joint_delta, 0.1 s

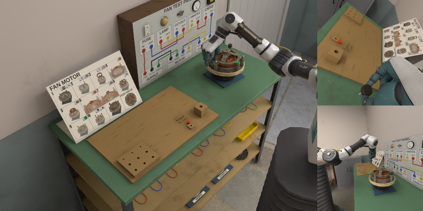R joints 43 53 73 80 -98 -53, 500 -498 191, 3 4 -100, 64 76 6, 9, tips 15 30 124, 15 63 126, 7 45 63, -10 43 56, -22 42 51. Torso joints 344. Base. Camera 303 809 1098, 26 -70 -67, -95 -31 -4

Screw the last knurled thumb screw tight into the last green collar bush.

R501499500498499501491t501514496i502486496m500500500r500499500l500500500 B481475460
